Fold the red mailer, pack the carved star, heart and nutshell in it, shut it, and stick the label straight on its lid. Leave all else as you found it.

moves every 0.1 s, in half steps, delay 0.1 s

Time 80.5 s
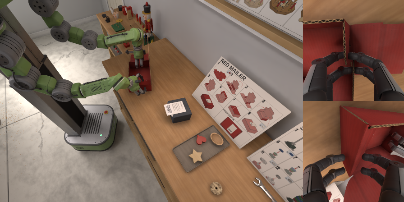C557 R475706422544573552477453585036t519475630i518527631m482525630r482471632e372670385 L470714479501600499503501600000t519493631i518480639m482493630r482508629e392659482

R502508496499498494500i500499500r500503499
R503510498496498493500i500498500
R503512498496496493500i500496499
R503514498497496495500
R503514498497498495500i500495499
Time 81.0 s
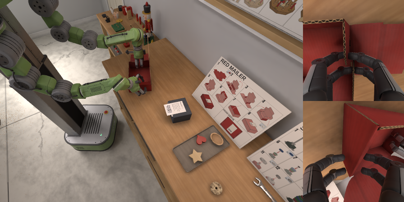C557 R476707422546572552473455585038t519474630i518529631m482525630r482474631e371671385 L470714479501600499503501600000t519493631i518480639m482493630r482508629e392659482

R505514497497498495500i500494499
R505516497496496493500
R503516498494496494500i500493499
R503516498495498496500i500493499
R503516498498498497500i500493499
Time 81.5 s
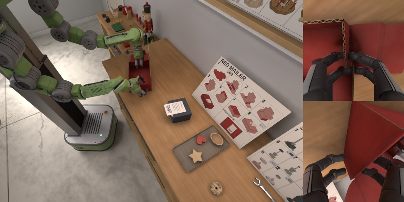C557 R478710422547571552469458585038t519474630i518528631m482525630r482474631e371671385 L469714479501600499504501600000t519493631i518480639m482493630r482508629e392659482

R503514498i500493499
R503514498i500493499
R503514498499500498500
R501514497
R501514497
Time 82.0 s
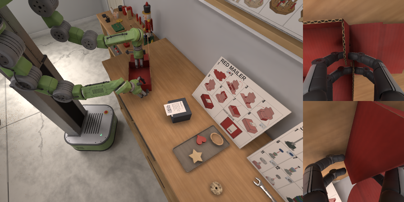C557 R479713422548571552467460586034t519475630i518525631m482525630r482474631e372672386 L469714479501600499504501600000t519493631i518480639m482493630r482508629e392659482

R501512497
hold
hold
Rt500503500i500497499m500497500r500503500 L495508499500500500500
R501502497t500504500i500498499m500495500r500505500
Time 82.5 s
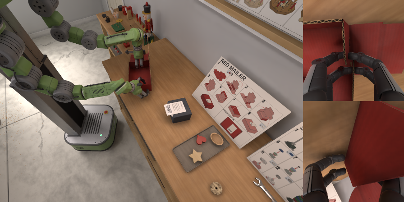C557 R479714422549571551467460586035t519475630i518525631m482525630r482475631e372672386 L469714479502600499504501600000t519493631i518480639m482493630r482508629e392659482

R501500497t500504500i500499499r500505500 L495506499501500497500
Rt500503501i500499500m500495501r500505500 L495504499
R499496498499498498500i500499500m500495500r500505500 L496502498501500497500
R499494498t500502500i500499500m500501500r500505500
Rt500503500r500505500 L497500499501500497500
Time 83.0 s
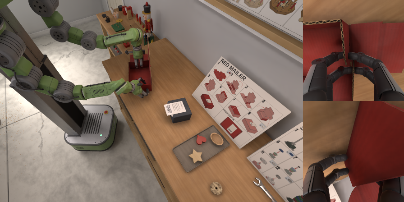C557 R480714422548571551467461586031t519480631i518527631m482519631r482482631e372672386 L469714479504600499503501600000t520493631i518480639m482493630r482508630e390660482

R499494498t500503500r500501500 L496500500501500497500
Rt500503500i500499499 L496498500502500496500
R500494500t500503500r500499499
Rt500498500m500499500r500501500 L498498501501500497500
Rt500504497i500487495m500489496r500511495
